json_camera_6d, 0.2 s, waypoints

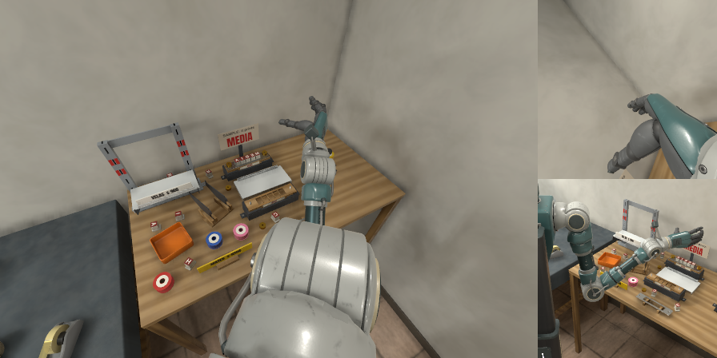R 87 -203 669, -56 -58 59, 78 -60 17, 96, tips 15 -12 123, 21 106 124, 4 106 125, -13 107 122, -28 104 102. Base. Head -72 47. Camera 1579, 0 -69 -73
{"arm": {"position": [0.087, -0.203, 0.669], "rotation": [-0.258, -0.556, -0.790, 0.784, -0.598, 0.165], "gripper": 0.096, "thumb": [0.015, -0.012, 0.123], "index": [0.021, 0.106, 0.124], "middle": [0.004, 0.106, 0.125], "ring": [-0.013, 0.107, 0.122], "little": [-0.028, 0.104, 0.102]}, "base": [0.000, 0.000, 0.000], "head": [-1.249, 0.813]}

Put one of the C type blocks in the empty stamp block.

{"arm": {"position": [0.139, -0.184, 0.699], "rotation": [-0.428, -0.716, -0.552, 0.836, -0.546, 0.060], "gripper": 0.096, "thumb": [0.015, -0.012, 0.123], "index": [0.021, 0.106, 0.124], "middle": [0.004, 0.106, 0.125], "ring": [-0.013, 0.107, 0.122], "little": [-0.028, 0.104, 0.102]}, "base": [0.000, 0.000, 0.000], "head": [-1.247, 0.813]}
